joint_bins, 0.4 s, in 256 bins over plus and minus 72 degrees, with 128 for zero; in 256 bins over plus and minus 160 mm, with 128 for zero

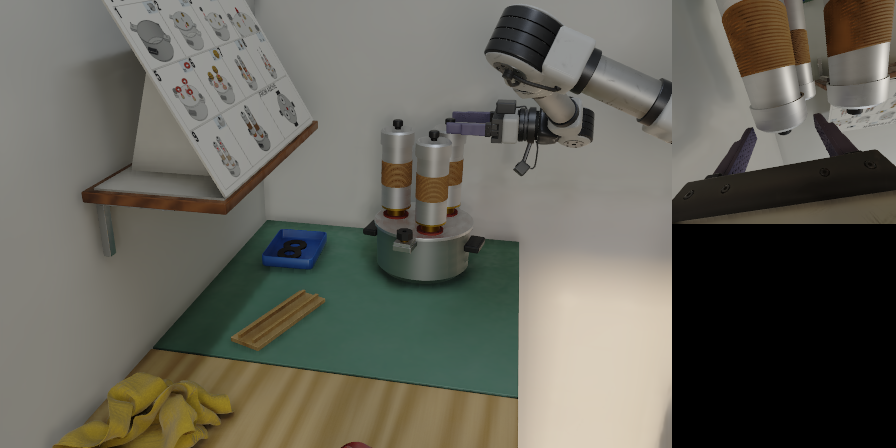R joints -14 115 112 132 158 111 54, 712 -235 298, 100 7 -2, -7 100 -1, 80. Torso joints 669. Base. Camera 466 1092 633, 33 -86 -38, -94 -35 -1

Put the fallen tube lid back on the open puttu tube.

107 125 77 134 77 117 156 185 128 128 128 128
